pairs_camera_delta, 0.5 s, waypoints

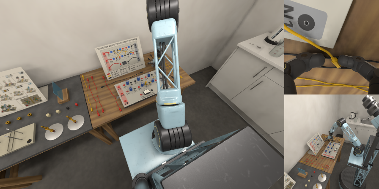R 174 -270 1119, 10 40 91, -66 -66 36, 24, tips 0 -25 158, 30 125 157, 0 22 160, -30 125 157. Base. Camera 789, 0 -56 -83

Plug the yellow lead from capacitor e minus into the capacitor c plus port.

position x=+0 y=+8 z=+11 rotation rx=+0.1 ry=-0.1 rz=+0.0 grip=-1 thumb thumb_x=+0 thumb_y=-1 thumb_z=+1 index index_x=+0 index_y=+0 index_z=+1 middle middle_x=+0 middle_y=-1 middle_z=+0 ring ring_x=+0 ring_y=+0 ring_z=+0 | base forward=+0 left=+0 turn_left=+0.0
